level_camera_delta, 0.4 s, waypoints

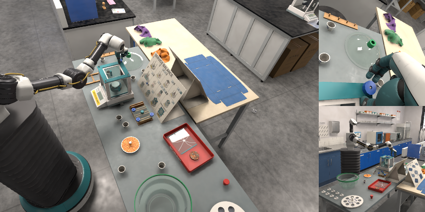R -216 879 1138, 0 100 0, 3 0 100, 34, tips 15 22 124, 24 71 125, 6 71 125, -10 40 66, -21 39 60. Base. Camera 1123, 5 76 64, 100 -6 0

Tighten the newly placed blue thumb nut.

R500499500501480500498t500503500i500497500m500497500r500500499l500500500 B500500500
